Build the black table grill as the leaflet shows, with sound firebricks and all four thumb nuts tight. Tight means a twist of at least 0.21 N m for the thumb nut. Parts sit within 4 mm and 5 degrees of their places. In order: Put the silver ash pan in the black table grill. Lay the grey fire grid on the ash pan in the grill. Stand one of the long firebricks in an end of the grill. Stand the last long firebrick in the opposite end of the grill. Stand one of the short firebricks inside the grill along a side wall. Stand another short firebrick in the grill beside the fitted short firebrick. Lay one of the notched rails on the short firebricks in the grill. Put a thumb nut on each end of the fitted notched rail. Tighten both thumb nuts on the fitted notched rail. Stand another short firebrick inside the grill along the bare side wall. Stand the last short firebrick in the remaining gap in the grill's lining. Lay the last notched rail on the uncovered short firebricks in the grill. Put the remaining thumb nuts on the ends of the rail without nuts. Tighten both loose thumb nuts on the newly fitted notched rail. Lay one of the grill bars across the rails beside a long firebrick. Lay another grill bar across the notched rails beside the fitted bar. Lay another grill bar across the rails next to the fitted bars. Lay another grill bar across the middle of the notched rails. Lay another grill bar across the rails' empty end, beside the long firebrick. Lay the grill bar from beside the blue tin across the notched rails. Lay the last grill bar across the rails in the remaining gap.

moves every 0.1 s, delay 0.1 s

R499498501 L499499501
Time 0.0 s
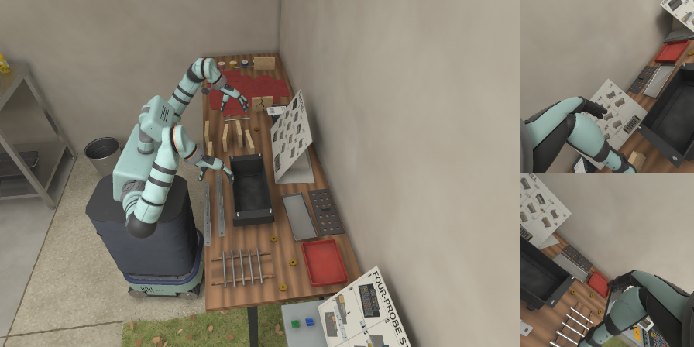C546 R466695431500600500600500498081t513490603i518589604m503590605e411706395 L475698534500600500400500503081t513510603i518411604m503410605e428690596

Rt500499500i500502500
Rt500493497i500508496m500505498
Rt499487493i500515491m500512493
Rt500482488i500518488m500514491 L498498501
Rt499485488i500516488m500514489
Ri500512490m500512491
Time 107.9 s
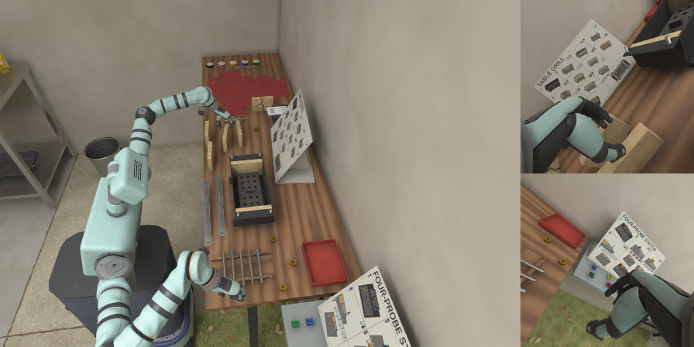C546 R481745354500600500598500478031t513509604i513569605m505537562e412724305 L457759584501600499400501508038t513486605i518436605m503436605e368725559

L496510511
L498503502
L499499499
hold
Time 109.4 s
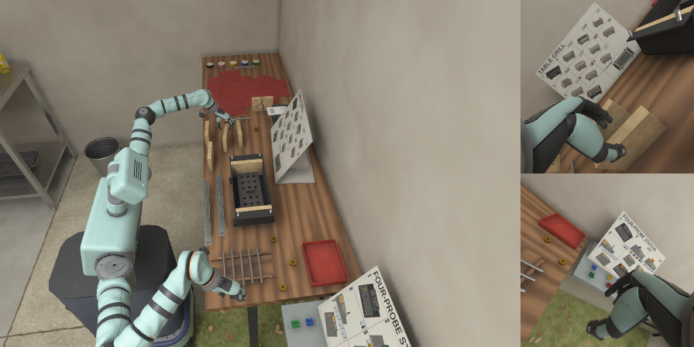C546 R481745354500600500598500478031t513509604i513569605m505537562e412724305 L456766588500600500400500503038t513486604i518436605m503436605e368725559

L499513498t500498500i500502500m500502500
L499508499t500492499i500504500m500503500
Lt500502500i500499500m500501500
hold
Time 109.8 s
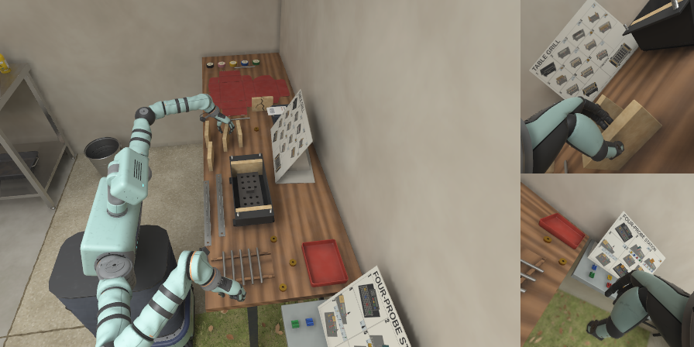C546 R482745354500600500598500478031t513509604i513569605m505537562e412724305 L456771588500600500400500503029t513480604i518439605m504438605e367725559

Lt500500501i500502500m500503500
Lt500493500i500509500m500508500
Lt500496500i500503500m500501500
Lt501482495i499511497m500506498
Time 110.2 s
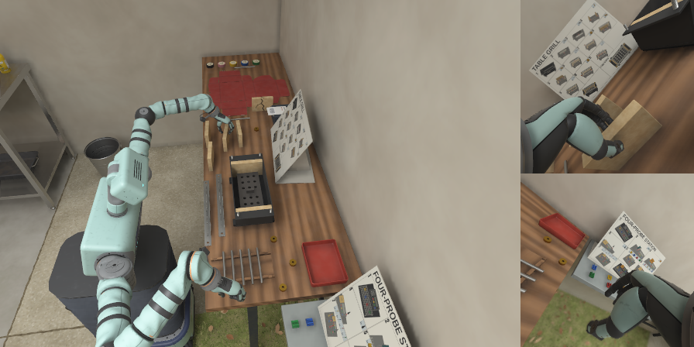C546 R481745354500600500598500478031t513509604i513569605m505537562e412724305 L456771588500600500400500503023t513479604i518443605m504443605e367725559

Lt500497500i500503500m500504500
Lt500503500
Lt501496499i500503499m500501500
Lt503477491i499513495m500504497
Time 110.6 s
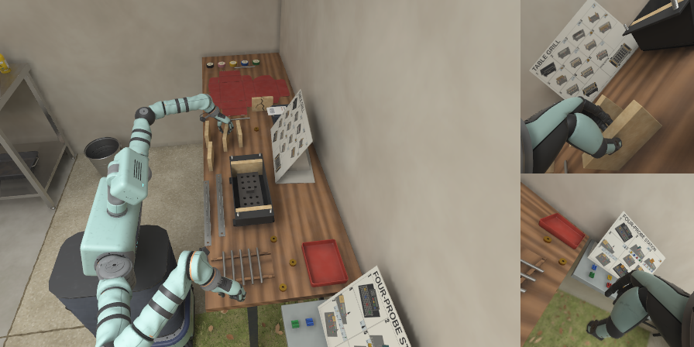C546 R481745354500600500598500478031t513509604i513569605m505537562e412724305 L456771588500600500400500503018t513477604i518446605m504446605e367725559

Lt505462480i499521490m500509495
Lt505462478i499524489m500511495
Lt505463478i498525487m501513494
Li497526487m501514494
hold
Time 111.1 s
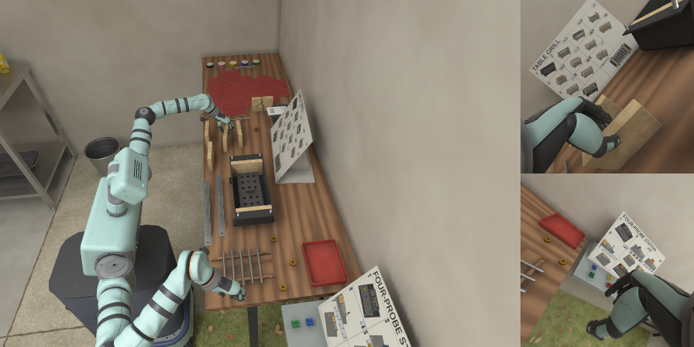C546 R481745354500600500598500478031t513509604i513569605m505537562e412724305 L456771588500600500400500503014t513472603i518446605m504446604e367725559

hold
hold
L500484497
L502468493500499500500t505465479i499525488m500513494
L507457484500498499500
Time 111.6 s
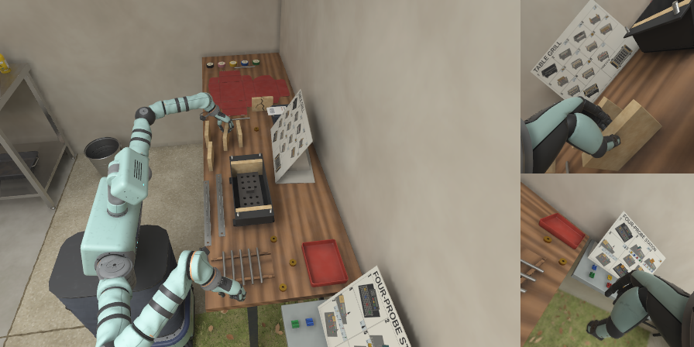C546 R482745354500600500598500478031t513509604i513569605m505537562e412724305 L457767588500600500400500503014t513472603i517446605m504446605e367725559

L511452475500498499500
L516456467500498499500
L519463462500498499500t505466481i498524489m500513495
L521470459500497499500
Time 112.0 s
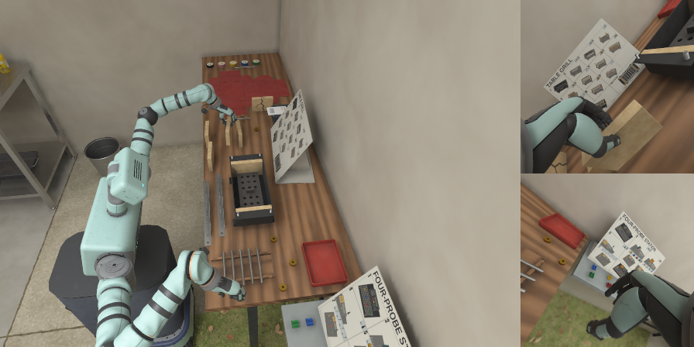C546 R481745354500600500598500478031t513509604i513569605m505537562e412724305 L463749576501600500400501500014t513472603i518446605m504446605e371725559

L522474456500497499500
L523478454500498499500
L523481453500498499500t505467482i498523489m500512494
L523484453500498499500t505468483i498523490e533500493
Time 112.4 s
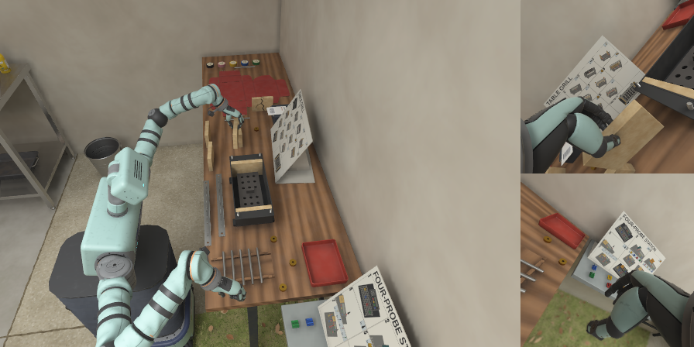C546 R482745354500600500598500478031t513509604i513569605m505537562e412724305 L474740557502600500400502496014t513472603i519446605m504446605e381727559

L524487453500498498500i498522490
L524489452500497498500i501523490m501511495
L524491451500497499500
L524493451500498499500
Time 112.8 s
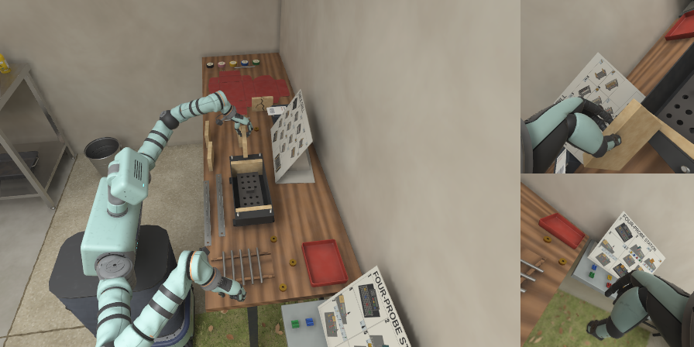C546 R482745354500600500598500478031t513509604i513569605m505537562e412724305 L485735536503600501400503492014t514472603i519446605m503446605e396727555

L524495452500498499500
L524498452500498498500t502469484
L522502454500498498500
L517507463
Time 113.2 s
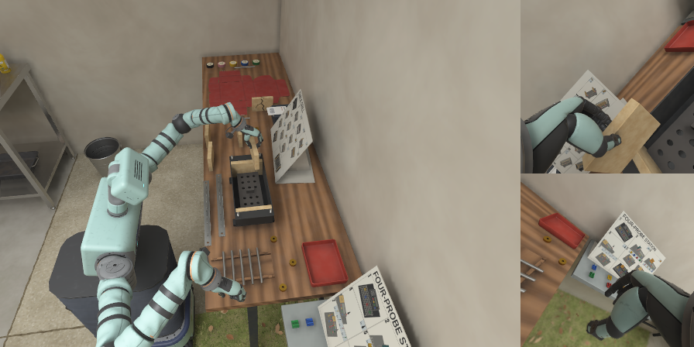C546 R482745354500600500598500478031t513509604i513569605m505537562e412724305 L497735515504600501401504488014t514472603i517446605m503446605e412726547

L512511475500499499500
L505507488
L500501497
hold
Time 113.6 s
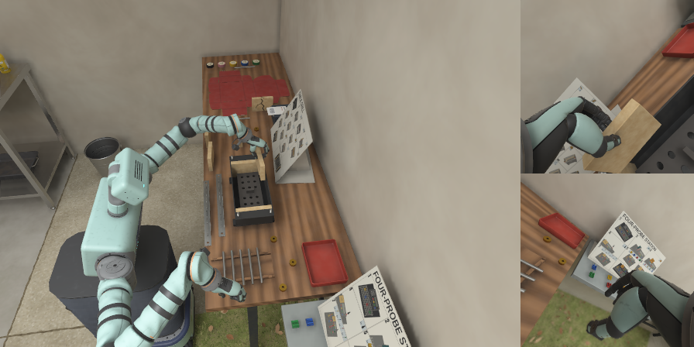C546 R482745354500600500598500478031t513509604i513569605m505537562e412724304 L502739506505600501401505487014t514472603i517446605m503446605e420727541

hold
hold
hold
L498497501
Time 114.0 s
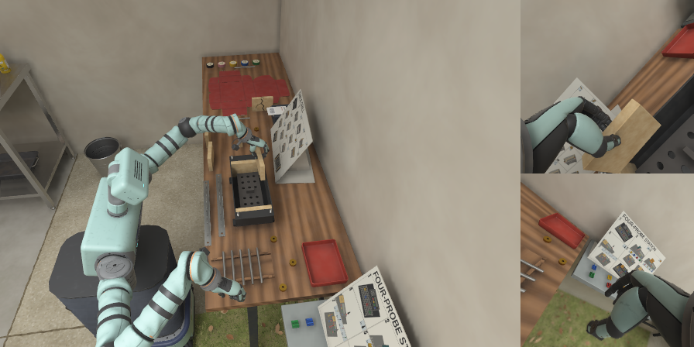C546 R482745354500600500598500478031t513509604i513569605m505537562e412724304 L502739506505600501401505487014t514472603i517446605m503446605e420727541

hold
hold
hold
L498502499500503499500
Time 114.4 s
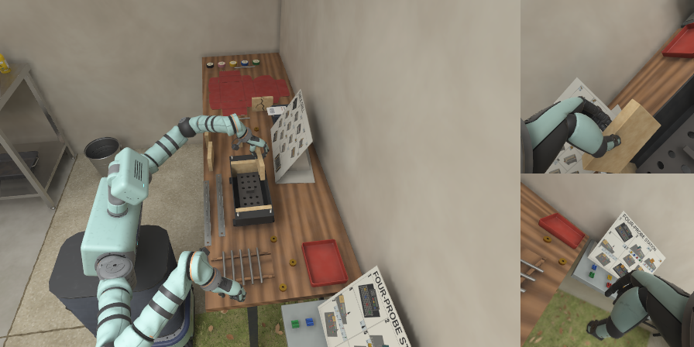C546 R482745354500600500598500478031t513509604i513569605m505537562e412724304 L501739506505600501401505487014t514472603i517446605m503446605e419727541

L498507499500506498500
L498510500
L499512501500501499500
L499515503500500498500t502469484
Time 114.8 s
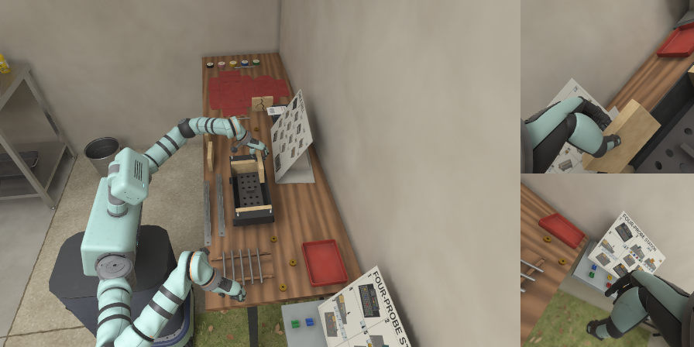C546 R482745354500600500598500478031t513509604i513569605m505537562e412724304 L501744506507600501401507492014t513472603i517446605m503446605e418729543

L498518504501500496500
L499523503501500494500
L500527502501500494500
L499526501500500496500
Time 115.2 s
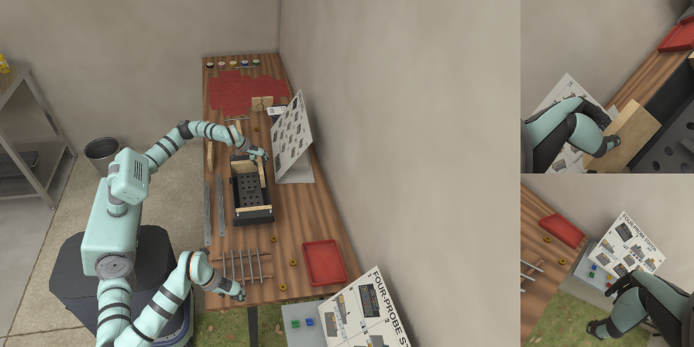C546 R482745354500600500598500478031t513509604i513569605m505537562e412724304 L502754507514599502401514492014t513473603i517446605m503446605e415735547

L499522500
L499515501
L499507501
L498503501
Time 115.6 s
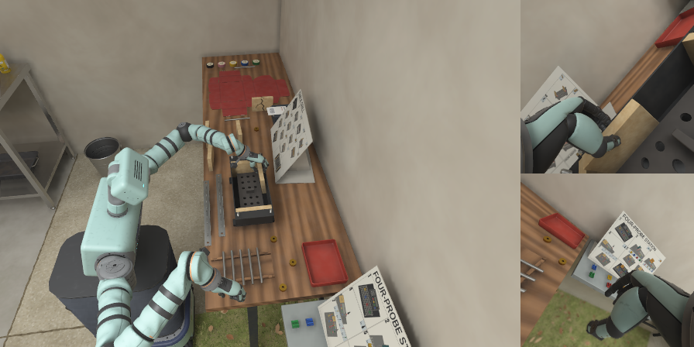C546 R481745354500600500598500478031t513509604i513569605m505537562e412724304 L502763507516599502402516492014t513473603i517446605m503447604e414740549

hold
hold
hold
L500502501t501475489i500517493m500507497
L499502501500500500500t500491497i500506498m500502499
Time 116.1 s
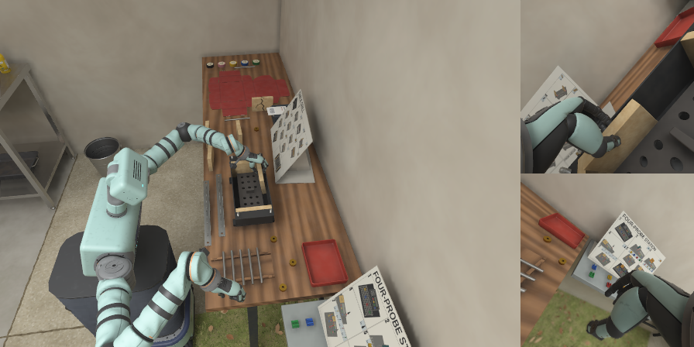C546 R481745354500600500598500478031t513509604i513569605m505537562e412724305 L502763507517599502402517492014t513473603i517447605m503447604e413740549

L497503501500500498500t500501500i500499500m500499500
L495502500500499495500t500501500m500498500
L495499500500498491500t500501500i500498500
L497495501500497488500t500501499i500498500m500497500
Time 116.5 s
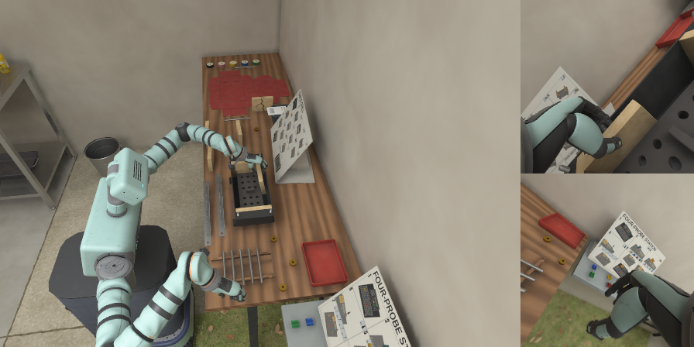C546 R482745354500600500598500478031t513509604i513569605m505537562e412724305 L501764507521598503403521492018t513476604i517445605m503446604e412741550

L501494501500497490500t500505500i500495500m500495501
L506495501500498495500t500506500m500494501
L510498501t500504501i501497500m500496501
L511499501m500499501
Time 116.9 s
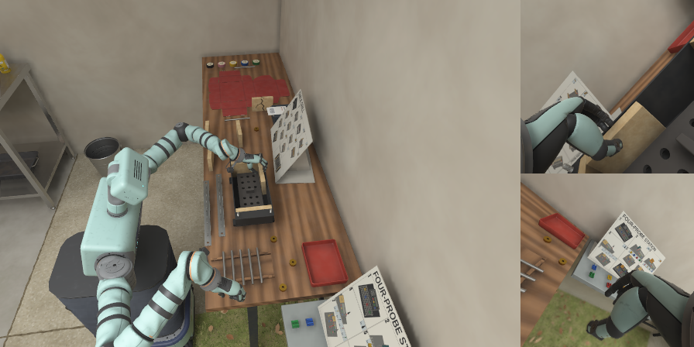C546 R481745354500600500598500478031t513509604i513569605m505537562e412724305 L503763508534594504407534488025t513479604i517443605m503441605e410742552

L506499501m500501500
L501497501
L498492501500499503500t500499500
L497487500499499508500
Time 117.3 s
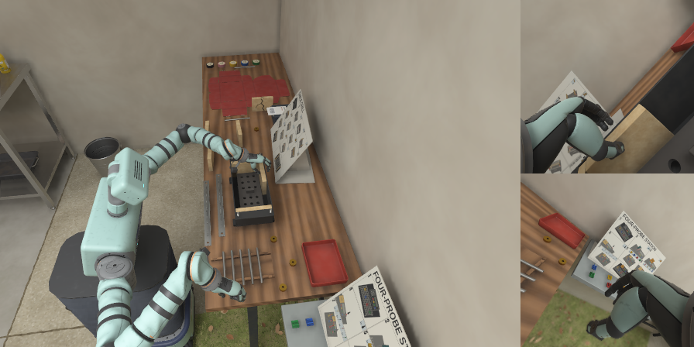C546 R482745354500600500598500478031t513509604i513569605m505537562e412724305 L506763508534594504407534488030t513482605i518440605m503440605e412743550

L498481499499500512500
L499477499499500513500
L499483499499500509500
hold
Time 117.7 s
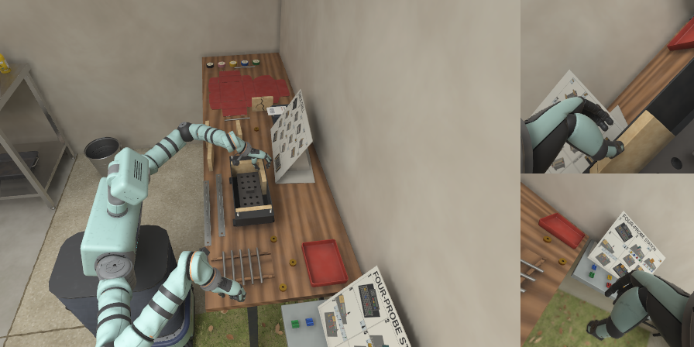C546 R482745354500600500598500478031t513509604i513569605m505537562e412724305 L505756508518598503403518487028t513481605i518440605m503440605e416737547

hold
hold
L490499511t500505500i500495500m500495500
L481499521500501500500
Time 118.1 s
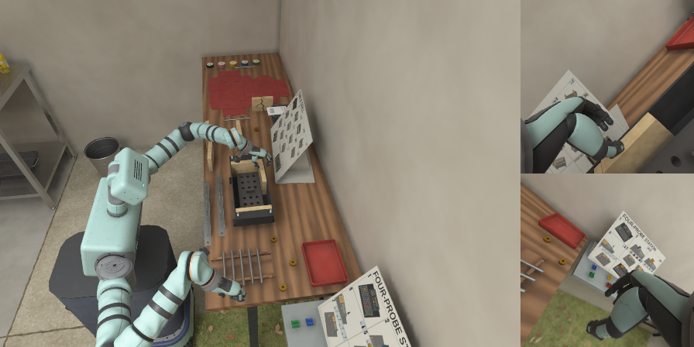C546 R482745354500600500598500478031t513509604i513569605m505537562e412724304 L505754508515599502402516487028t513481605i518440605m503440605e417736546

L473499531500501501500
L468500538499500502500
L466500540499500502500
L466500540500500503500
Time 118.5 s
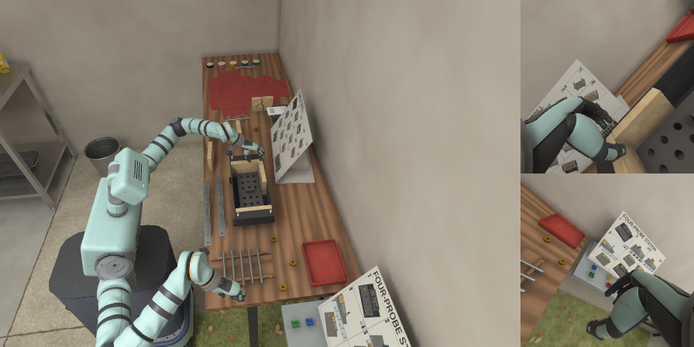C546 R481745354500600500598500479031t513509604i513569605m505537562e412724304 L494755520515599502402515488038t513486605i518435605m503436605e403735554

L466500540500500503500
L466500540500501503500
L466500540500501503500
L466500540499500503500
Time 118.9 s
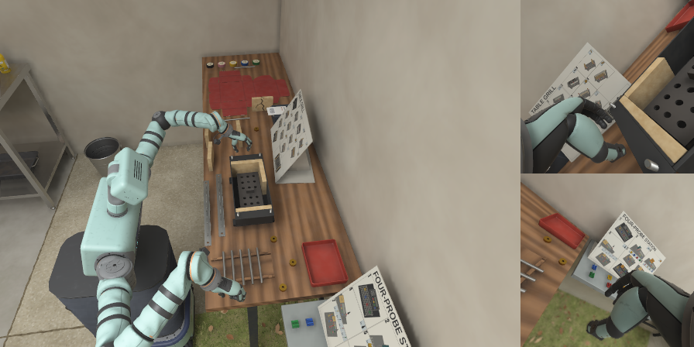C546 R482745354500600500598500478031t513509604i513569605m505537562e412724304 L479756538511599502401511488038t513486605i518435605m503435605e383730559

L467501539
L467501539500500502500
L466501539500501503500e471488493
L466502539500501503500
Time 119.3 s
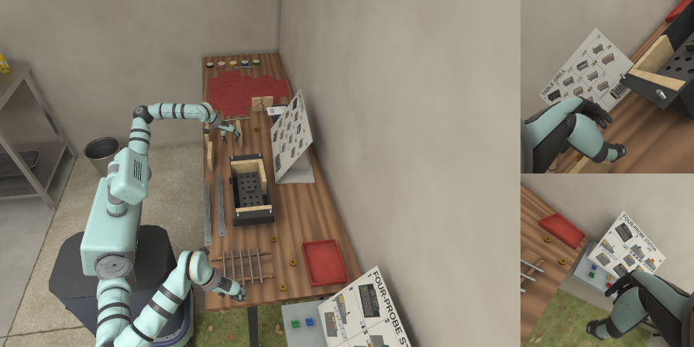C546 R481745354500600500598500478031t513509604i513569605m505537562e412724305 L465757555508600501401509489038t513486605i518435605m503435605e364722557

L467502540500500503500
L466502539500500503500
L466502539500501503500
L467502539
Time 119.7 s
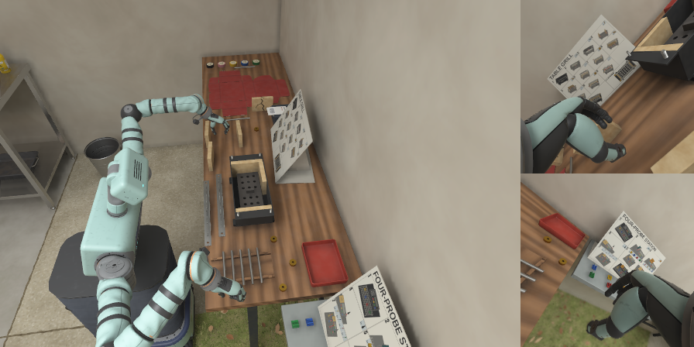C546 R482745354500600500598500478031t513509604i513569605m505537562e412724305 L450758573505600500401505489038t513486605i518435605m503435605e353718554

L467504539500500502500
L467506537500500503500
L473508530
L481509521501500502500
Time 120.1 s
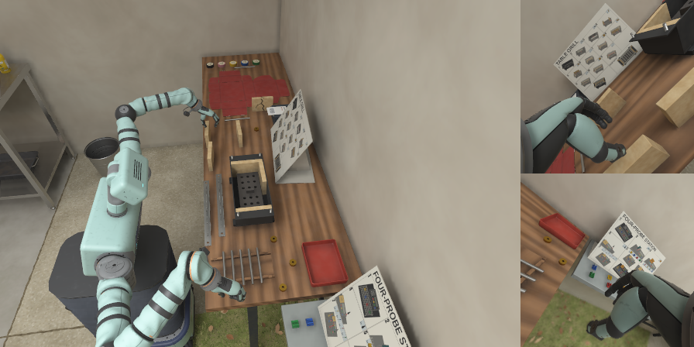C546 R481745354500600500598500479031t513509604i513569605m505537562e412724305 L435761590502600499400502490038t513486605i518435605m503435605e349718553

L490506510
L497501502
hold
hold
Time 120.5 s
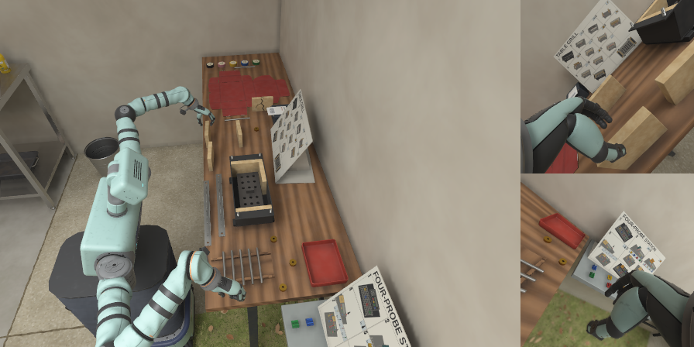C546 R482745354500600500598500478031t513509604i513569605m505537562e412724305 L430764596500600500400500491038t513486605i518435605m503435605e348719553

hold
hold
hold
L500498498
hold
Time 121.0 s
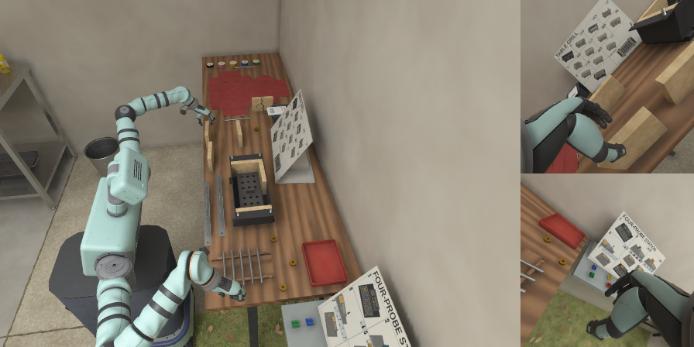C546 R481745354500600500598500478031t513509604i513569605m505537562e412724305 L430764596500600500400500490038t513486605i518435605m503435605e348719553

L499498499
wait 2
L499505499
L499513499500501500500t500498500i500502500m500502500
L499515499t500494499m500501500
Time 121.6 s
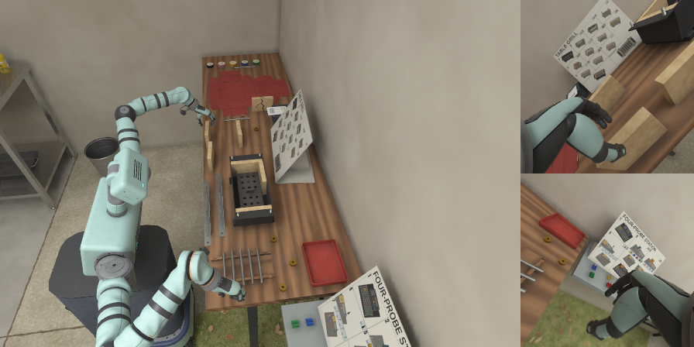C546 R481745354500600500598500478031t513509604i513569605m505537562e412724305 L430765596500600500400500490038t513486605i518435605m503435605e348719553

L499514499t501485497i500508499m500504499
L499508499t500498500i500501500m500501500
Lt500503500
Lt499507502i500498501
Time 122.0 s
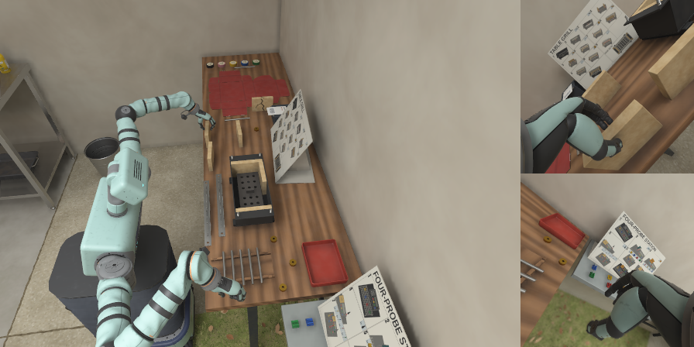C546 R482745354500600500598500478031t513509604i513569605m505537562e412724305 L431771596500600500400500491025t513477603i518440605m503438605e348720553

Lt500500501i500502501m500502501
Lt500492500i500508500m500508500
Lt500493500m500507500
Lt501488497i500508498m500504499
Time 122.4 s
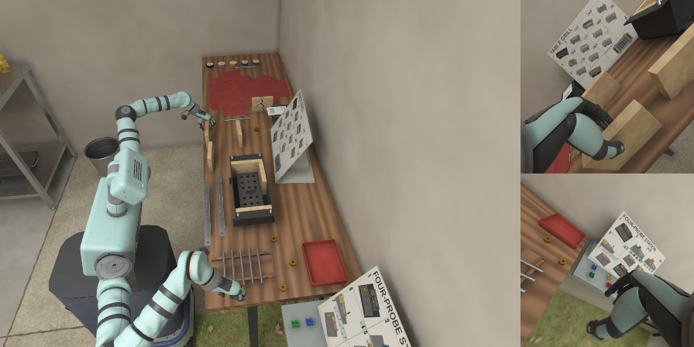C546 R481745354500600500598500478031t513509604i513569605m505537562e412724305 L431771596500600500400500491028t513480605i518441606m503440606e348720553

Lt500499500i500502500m500502500
Lm500503500
Lt501485495i499511497m500506498
Lt504468485i499521491m501511495
Lt506461477i499526487m501514494
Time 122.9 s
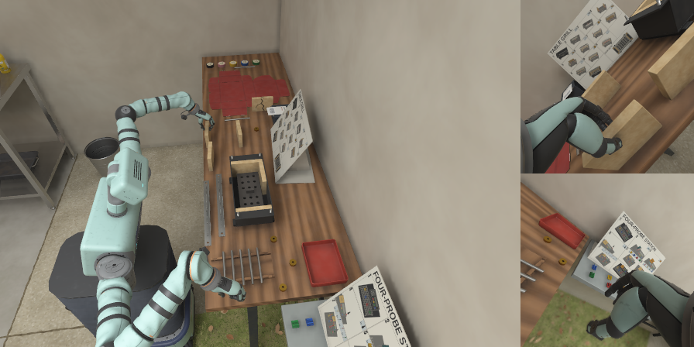C546 R481745354500600500598500478031t513509604i513569605m505537562e412724305 L431771596500600500400500491017t513475604i518446605m503446605e348720553

Lm501513494
Lt505462478i499527487m500514494
hold
Lt505464479i499526487
L499495499t504467482i499523489m501512495
L499483499t504470485i499521491m501511496
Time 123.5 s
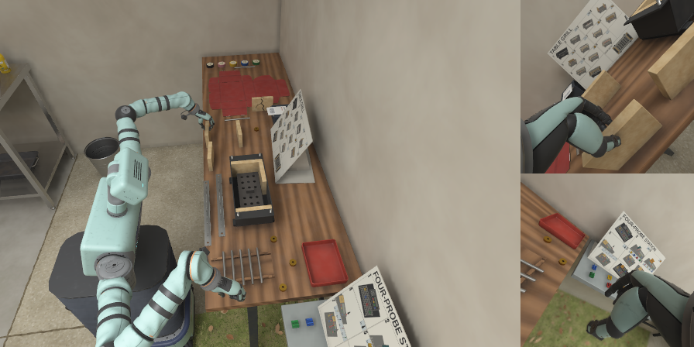C546 R481745354500600500598500478031t513509604i513569605m505537562e412724305 L431771596500600500400500491014t513473604i518447605m503447605e348720553

L501467497t503472487i500519492m501510496
L504453489t503474488m501509496
L508449481500500499500t502475489i501518493m501508496
L514455472t502476490i498516493
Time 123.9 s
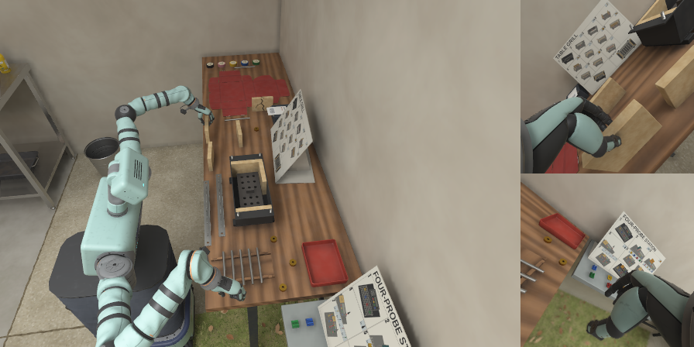C546 R482744354500600500598500478031t513509604i513569605m505537562e412724305 L432759594500600500400500491014t513473604i519447605m503447605e348718552

L520463464t502477491i497515494m500509496e507499502
L523472459500499499500
L524477456t503475489i498516493
L524482454
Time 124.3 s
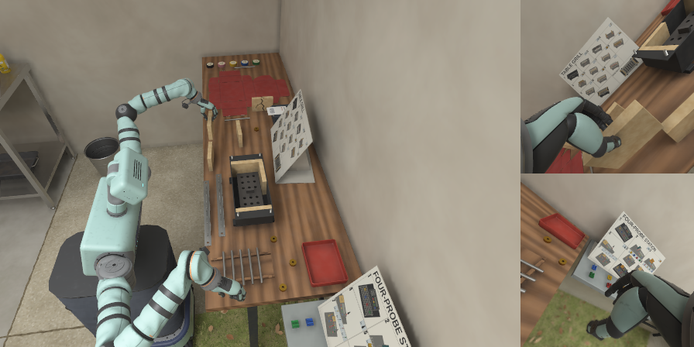C546 R482745354500600500598500478031t513509604i513569605m505537562e412723305 L440744580501600500400501490015t513474604i518447605m504446605e350716552

L525486453t503473488i499518493m500510496
L526488453500500499500t504471486i499520491
L526489453t504469485i499521491m500511495
L525491453499499499500
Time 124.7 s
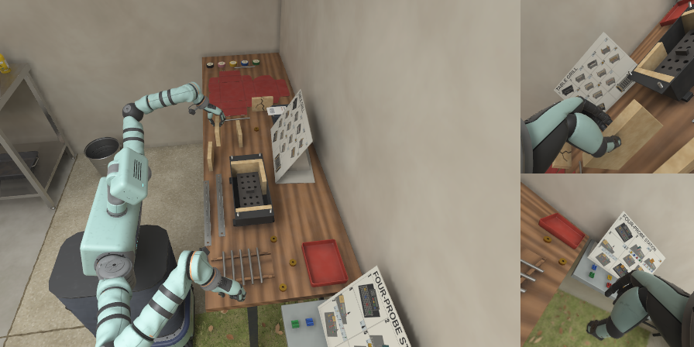C546 R482745354500600500598500478031t513509604i513569605m505537562e412723305 L452738559501600501401501490014t513474604i516447605m503447605e358717555

L525492453499499498500m501509496
L525492453t502470486i496519492
L526493452t503471487i493515493e559520499
L526494451500500499500t504474489i493513494m500510496
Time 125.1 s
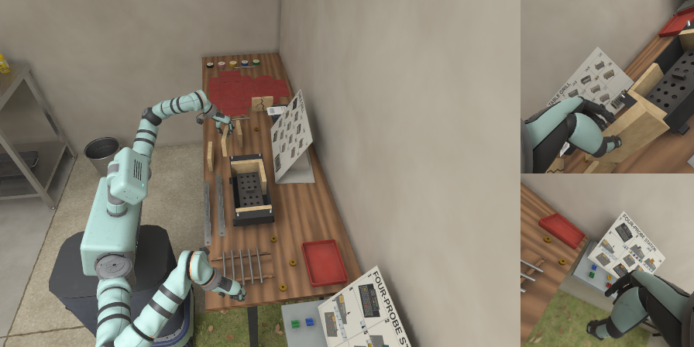C546 R482745354500600500598500478031t513509604i513569605m505537562e412723305 L464736539502600500401502489014t513474604i524450605m504446605e379727559

L525494451500499499500t504476490i494513494
L525495452i497514494m500509496
L525496453t504477490
L525496453500500499500t504476490i498516494
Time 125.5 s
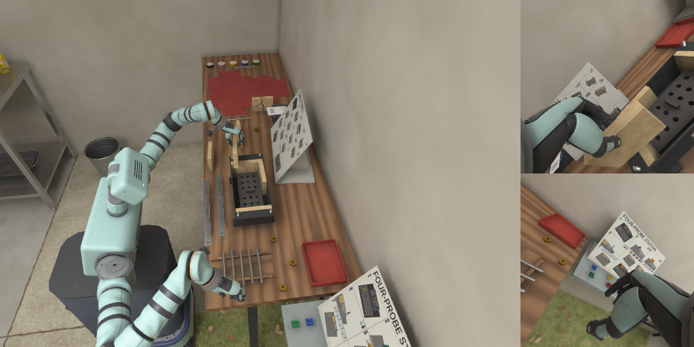C546 R482745354500600500598500478031t513509604i513569605m505537562e412723305 L476734518503600501401503488015t513474604i519448605m503446605e402730554

L525497453500499498500t504474489i499517493m501509496
L525498454t503472487i499519492m501510496
L525499454t503471486i499520491
L525501454
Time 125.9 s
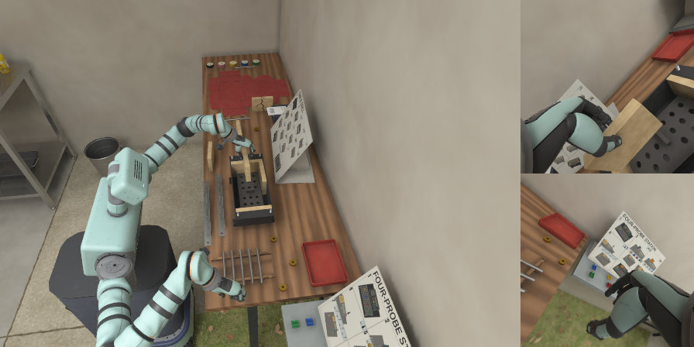C546 R482745354500600500598500478031t513509604i513569605m505537562e412723305 L488734497503600501401504487014t514474604i518447605m503447605e419728541

L524504456t502472487
L519508465499500498500e524509471
L512512476t500471486m501507497
L505508490
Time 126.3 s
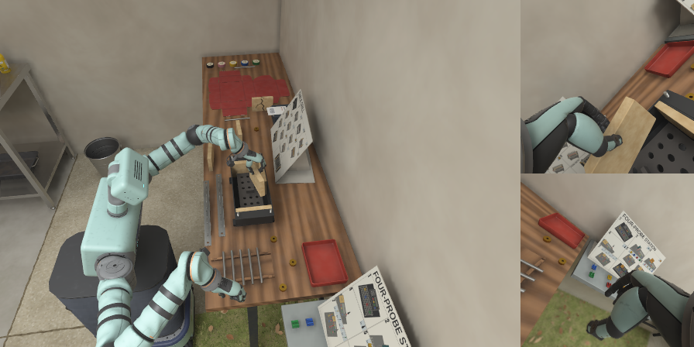C546 R482745354500600500598500478031t513509604i513569605m505537562e412723304 L499737478504600501401504487013t515474604i513447605m503449604e432728527

hold
L498498502
Lt499472487
hold
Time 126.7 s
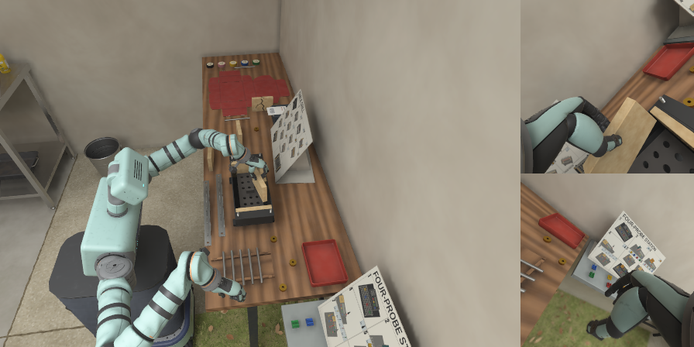C546 R482745354500600500598500478031t513509604i513569605m505537562e412723304 L501739475505600501401505487013t515474604i513447605m503449604e434729525

hold
hold
L498497502t499473488
hold
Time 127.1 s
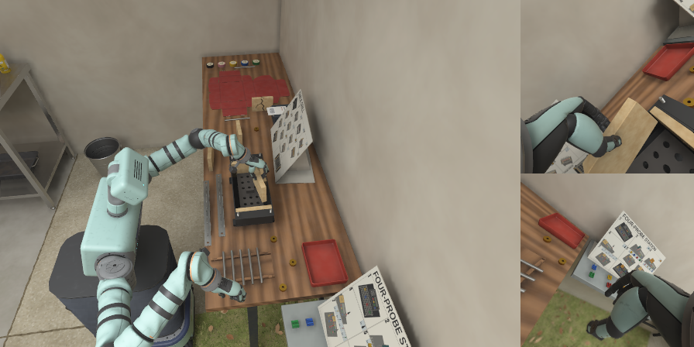C546 R482745354500600500598500478031t513509604i513569605m505537562e412723304 L501740475505600500401505487013t514474604i513447605m503448604e434730525

hold
hold
L498499500501504500500
L498501499502509500500
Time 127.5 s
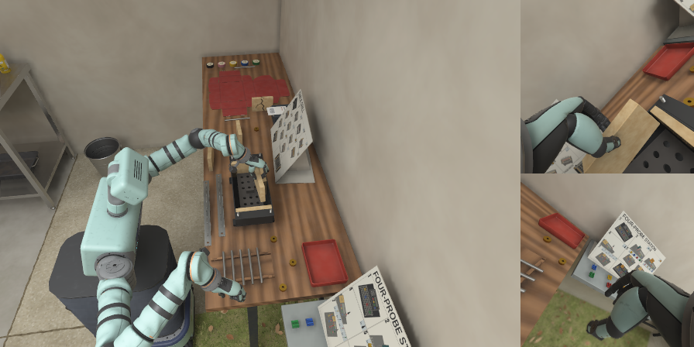C546 R482745354500600500598500478031t513509604i513569605m505537562e412723304 L501740476505600500401505487014t512474604i513447605m503448605e434730525

L498502499503511500500
L498502499502511500500
L498505499501507499500
L498508500
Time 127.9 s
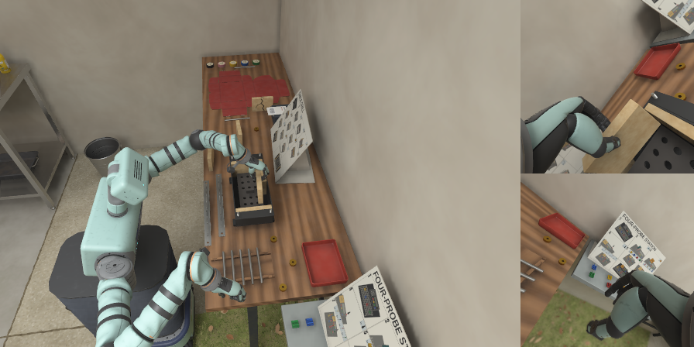C546 R482745354500600500598500478031t513509604i513569605m505537562e412723304 L501741475505600503400505502014t511474604i513447605m503448605e434733526

L499508498
L501508497500500498500
L506511498500500497500
L511514501501500496500
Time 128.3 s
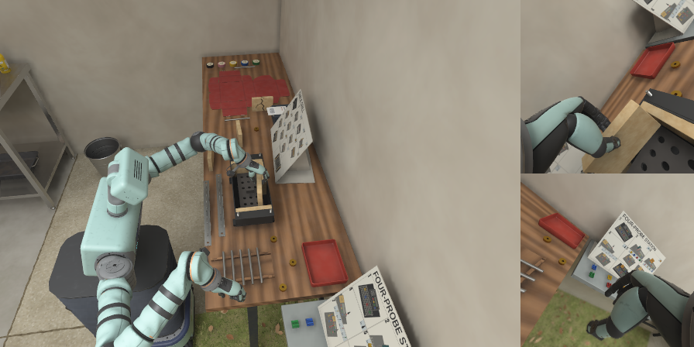C546 R482745354500600500598500478031t513509604i513569605m505537562e412723304 L502746474507600503400507504014t511474604i513447605m503447605e434736527

L510520502501500495500
L506525502500500495500
L502524502500500496500
L499521501
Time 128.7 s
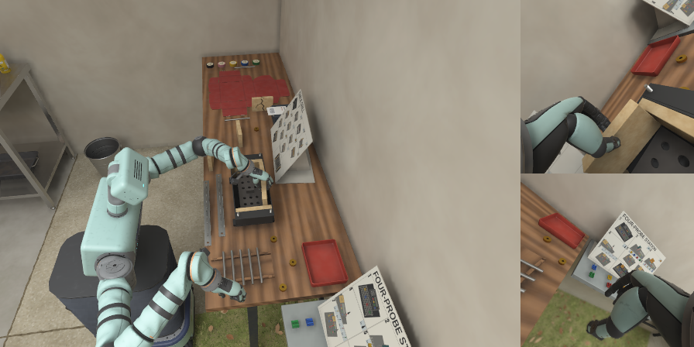C546 R482745354500600500598500478031t513509604i513569605m505537562e412723304 L506756474513599504401513504014t511474604i513447605m503448605e434744528

L498518501t501473488i503521491m500508497
L500519501t506470485m500511496
L503517501500500502500t507466482i502525489m501512495
L502512500t506466481
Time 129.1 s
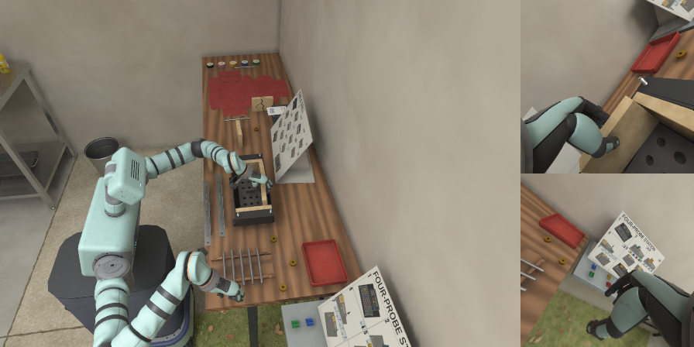C546 R481744354500600500598500478031t513509604i513569605m505537562e412723305 L506760475516599505401516504014t511473603i521446605m503447605e434748529

Lt505467482
Lt506467482i498526488
L499508501t507466480i499529486m500515494
L499504501
